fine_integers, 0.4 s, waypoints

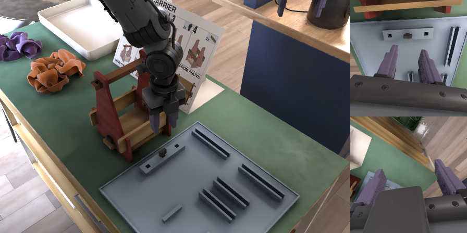R 461 59 1182, 0 0 -100, 0 -100 0, 94. L 155 431 1011, 0 3 -100, 52 -86 -3, 40. Base. Camera -437 374 1628, 71 3 -70, 4 -100 0
46072,5850,118201,-31415,0,3,9400,15549,43122,101120,-29941,-8346,-89,4000,0,0,0

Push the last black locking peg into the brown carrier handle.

46082,5815,118191,-31415,0,0,9400,13871,42313,94335,-28988,-12119,-18,4000,12,-13,2
